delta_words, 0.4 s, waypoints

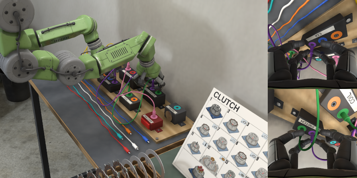R 79 815 1367, 15 92 37, -93 1 37, 36, tips 18 -26 131, 18 26 130, -18 10 145, -18 -12 145. L -99 832 1468, 39 92 -11, 9 8 99, 36, tips 18 26 131, 18 -26 130, -18 -13 145, -18 9 143. Base. Camera 904, 0 52 85, 100 -1 0

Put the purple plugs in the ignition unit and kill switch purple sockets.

R down 7 tipaway 0t500501499i500500501m500488494r499513494 L down 7 open 1i500500500m499515494r500491496 B500500500
